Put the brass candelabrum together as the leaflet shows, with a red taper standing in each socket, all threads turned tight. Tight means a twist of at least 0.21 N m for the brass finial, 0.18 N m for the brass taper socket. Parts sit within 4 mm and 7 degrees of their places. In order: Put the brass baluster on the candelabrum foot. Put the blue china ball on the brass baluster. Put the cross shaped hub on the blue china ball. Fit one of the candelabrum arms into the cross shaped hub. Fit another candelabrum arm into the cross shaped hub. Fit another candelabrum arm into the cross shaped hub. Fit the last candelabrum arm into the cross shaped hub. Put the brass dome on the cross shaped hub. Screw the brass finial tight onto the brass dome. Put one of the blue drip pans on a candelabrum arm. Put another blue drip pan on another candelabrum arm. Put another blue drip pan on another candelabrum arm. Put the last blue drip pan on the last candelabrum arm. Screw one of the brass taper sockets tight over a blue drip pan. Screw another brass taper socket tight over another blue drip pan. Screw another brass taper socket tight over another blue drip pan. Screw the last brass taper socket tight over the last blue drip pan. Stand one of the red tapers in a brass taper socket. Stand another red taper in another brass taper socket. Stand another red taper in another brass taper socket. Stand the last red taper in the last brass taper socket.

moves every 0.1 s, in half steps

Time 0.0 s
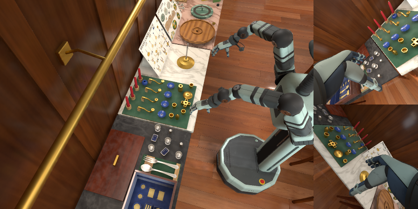C555 R595752522500600499401500512081t513490603i518589604m503590605r489590602e646675470 L551759418501600499599499488081t513510603i518411604m503411605r489410602e626678376

R502498498 L502498498
hold
Ri501500500r500491501
Rm501500500r500464495
Ri502500500m502500500r502447472
Rr502458456
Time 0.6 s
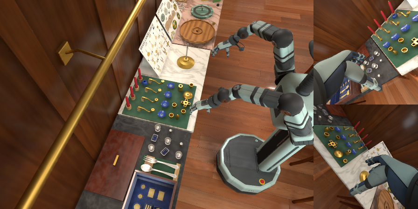C555 R595752522500600499401500512081t513490603i519589604m504590605r489552595e646675470 L551759418501600499599499488081t513510603i518411604m503411605r489410602e626678376

Rr502482464
Rr501497483
Rr500499494
Rr500500496
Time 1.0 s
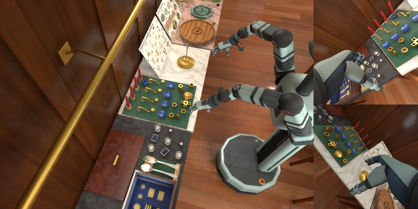C555 R595752522500600499401500512081t513489603i520589604m505590605r492533559e646675470 L551759418501600499599499488081t513510603i518411604m503411605r489410602e626678376

B502499500
B509495501
Rr500500499 B517490503
B526486504
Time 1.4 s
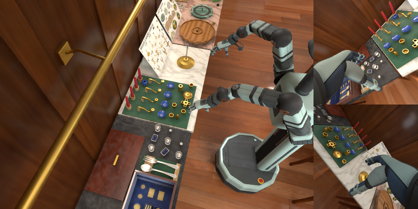C555 R592751523500600500401500511081t513489603i520589604m505590605r491534556e642675472 L549758419500600500599500489081t513510603i518411604m503411605r489410602e623679378

B534482505
B540478506
B545475506
B550473507
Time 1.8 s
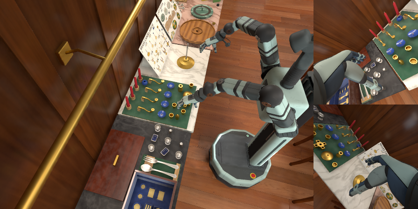C555 R573752533500600499400500510081t513489603i520589604m505590605r491534555e625675483 L532759428501600499600499490081t513510603i518411604m503411605r489410602e608679388

B552472507
B553471508
B554471508
B553471508
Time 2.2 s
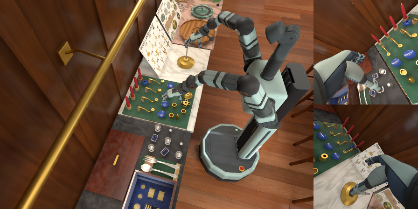C555 R549752546500600499400500507081t513489603i520589604m505590605r491534555e602675496 L510759440501600499600499493081t513510603i518411604m503411605r489410602e587678401

B549473507
B544476506
B539479505
B532482505
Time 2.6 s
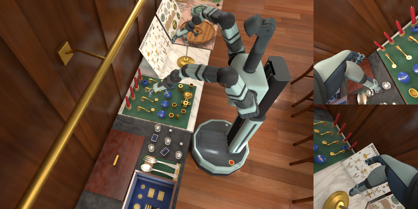C555 R528752557500600499400501506081t513489603i520589604m505590605r491534555e583675508 L491759450501600499600499495081t513510603i518411604m503411605r489410602e569678412

B525486504
B517491502
B508496501
L506498496
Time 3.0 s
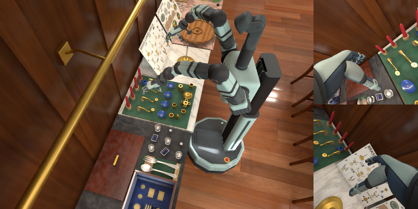C555 R519752561501600499400501505081t513489603i520589604m505590605r491534555e575674512 L483759453501600499600499496081t513510603i518411604m503411605r489410602e562678416

hold
hold
hold
hold
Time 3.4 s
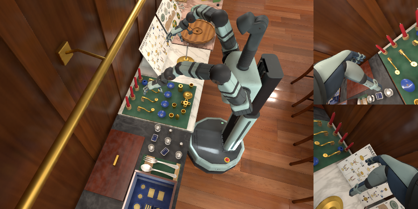C555 R520751560500600499400500505081t513489603i520589604m505590605r491534555e575675512 L484758453501600500600499496081t513510603i518411604m503411605r489410602e562678416

hold
hold
hold
R504498498 L504498498
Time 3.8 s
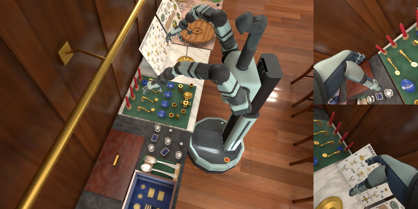C555 R520752560500600499400500505081t513489603i520589604m505590605r491534555e575675512 L484759453501600499600499496081t513510603i518411604m503411605r489410602e562678416

hold
hold
hold
hold
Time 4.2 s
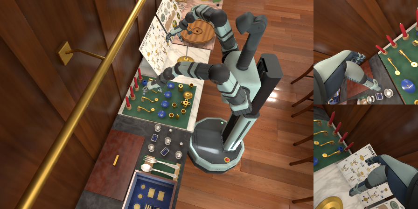C555 R519752560500600499400500505081t513489603i520589604m505590605r491534555e574675512 L484759453501600499600499496081t513510603i518411604m503411605r489410602e562678416

hold
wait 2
R502498498
R504496498
hold
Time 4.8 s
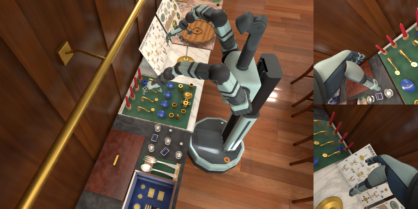C555 R520752560500600499400500505081t513489603i520589604m505590605r491534555e575675512 L484759453501600499600499496081t513510603i518411604m503411605r489410602e562678416

R504498498
hold
hold
R504518482496490500500t500503501i500494501m500497500 L510494478
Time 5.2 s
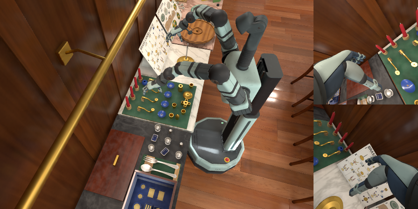C555 R520752560500600499400500504081t513489603i520589604m505590605r491534555e575675512 L484759453501600499600499495081t513510603i518411604m503411605r489410602e562678416

R506542462490478500500t500507501i500490501m500493500 L520490456
R510566444484466500500t500510501i500489501m500490500 L526488442
R509582430482458498500t500510500i500490500m500489500 L529486434
R509590426480454496500t500510500i500496500m500490500 L529484428
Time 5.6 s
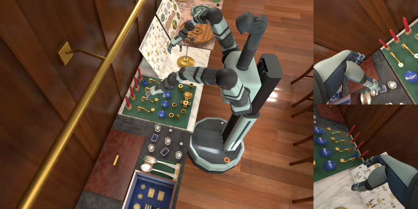C555 R522767546504599487403501477063t513501604i520575606m505578605r491534555e570677520 L490756439501600500600499495081t513510603i518411604m503411605r489410602e568676407

R509590424480454494500t500504500i500497500m500495500 L531484422
R509590424480454494500t500502500i500499500m500499500e434556542 L535484416
R509590424482454492500t500508500i500496500m500497500r500500499e430566533 L537482412
R507586428484458490500t500501500i500500499m500499500r500501500e438568528 L535482414
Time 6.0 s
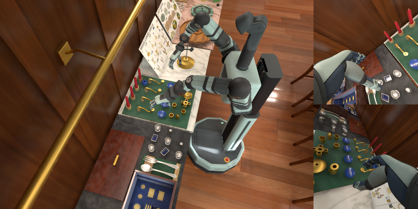C555 R524788529516596477417500445053t513508605i520572605m505573605r491534555e556688529 L497752421501600500600499495081t513510603i518411604m503411605r489410602e578674393

R507582434486460490500r500500501e450562534 L533482418e539518424
R508580438488462490500t500498500i500501500r500500501e454566526 L535482418e525554384
R508578440488464490500e452574508 L537482416e515588364
R506564450492472492500 L535482412e511602380
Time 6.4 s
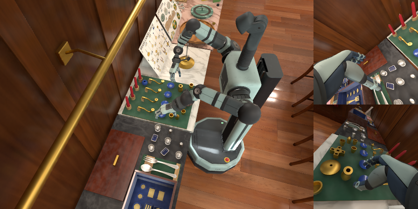C555 R526805516531591474435500424055t513506605i520573605m505573605r492534556e545703534 L504749403501600500600499495081t513510603i518411604m503411605r489410602e586685369

R506546466496482494500 L533482412e511596408
R506524484498492498500 L533482422498498500500e511584432
R504508498498498500500m500499500 L531482432e510570452
L528484442e508556466
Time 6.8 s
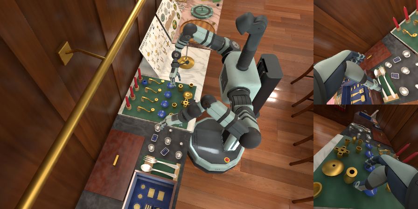C555 R527810512534590474440500420055t513506605i520573605m505573605r492534556e542709533 L511746386501600500600499496081t513510603i518411604m503411605r489410602e589705352

L524486450e506542478
L516492466e502526488
hold
hold
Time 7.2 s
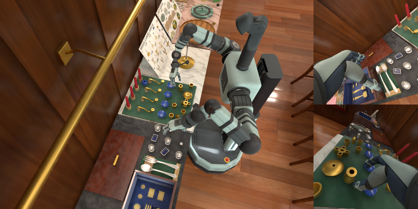C555 R527810512534590474440500420054t513506605i520573605m505572605r492534556e542709533 L513745380501600500600499496081t513510603i518411604m503411605r489410602e590712349

hold
hold
hold
L504498502
R502500504 L506496502
